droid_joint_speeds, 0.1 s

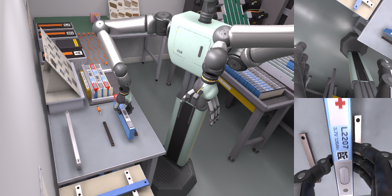R joints 79 48 -114 120 -65 -20 5, 368 -217 104, -3 1 -100, -90 44 3, 26, tips 0 -22 145, 23 21 147, 0 21 147, -23 21 146. L joints 151 44 -131 125 -72 37 -109, 424 246 467, 0 0 -100, 0 -100 0, 126, tips 0 76 145, 23 -74 147, 0 -74 147, -23 -74 147. Torso joints 926. Base. Camera 1116 483 1039, -64 -46 -62, -66 75 12

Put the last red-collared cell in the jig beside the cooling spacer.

[0.05, 0.02, 0.02, 0.06, -0.05, 0.03, 0.05, 0.91, 0.000, 0.000, 0.000, 0.000, 0.000, 0.000, 0.000, 0.000, 0.000, 0.000, 0.000, 0.000, 0.00, 0.00, 0.00, 0.00, 0.00, 0.00, 0.00, 0.00, 0.000, 0.000, 0.000, 0.000, 0.000, 0.000, 0.000, 0.000, 0.000, 0.000, 0.000, 0.000, 0.001, 0.000, 0.000, 0.00]
